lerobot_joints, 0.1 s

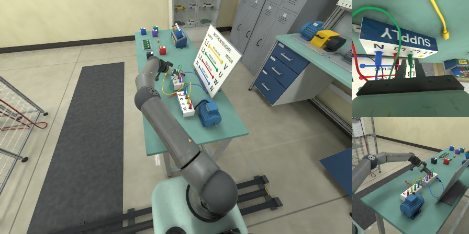R joints -30 75 -60 53 12 47 69, 816 -48 76, 39 -66 -64, 86 50 1, 22. Torso joints 450. Camera 5 134 653, 58 -13 -80, -22 -98 0
{"j1.pos": -30.3, "j2.pos": 74.9, "j3.pos": -60.2, "j4.pos": 52.7, "j5.pos": 12.0, "j6.pos": 47.4, "j7.pos": 68.9, "grip.pos": 20, "t1.pos": 450.1}

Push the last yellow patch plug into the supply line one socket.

{"j1.pos": -32.7, "j2.pos": 72.2, "j3.pos": -60.8, "j4.pos": 54.8, "j5.pos": 11.3, "j6.pos": 48.9, "j7.pos": 68.4, "grip.pos": 20, "t1.pos": 450.2}
